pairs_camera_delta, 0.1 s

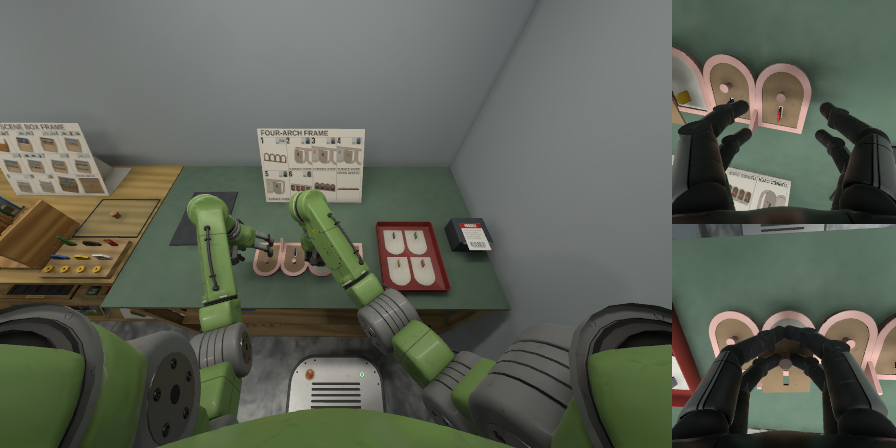R -48 115 743, 7 62 78, -100 4 6, 0, tips 18 -4 146, 18 6 146, -18 13 146, -18 -10 146. L -266 91 746, 14 48 87, -99 15 7, 79, tips 18 48 147, 18 -47 147, -18 -48 147, -18 48 147. Base. Head 0 54. Camera 757, 0 -58 -81

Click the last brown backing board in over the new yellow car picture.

R: position x=+0 y=+0 z=+0 thumb thumb_x=+0 thumb_y=+9 thumb_z=-5 index index_x=+0 index_y=-14 index_z=-8 middle middle_x=+0 middle_y=-15 middle_z=-6 ring ring_x=+0 ring_y=+15 ring_z=-6 | L: position x=-8 y=-9 z=+1 rotation rx=+6.4 ry=+1.1 rz=-4.5 grip=+1 thumb thumb_x=+0 thumb_y=+0 thumb_z=+0 index index_x=+0 index_y=+0 index_z=+0 middle middle_x=+0 middle_y=+0 middle_z=+0 ring ring_x=+0 ring_y=+0 ring_z=+0 | base forward=+0 left=+0 turn_left=+0.0
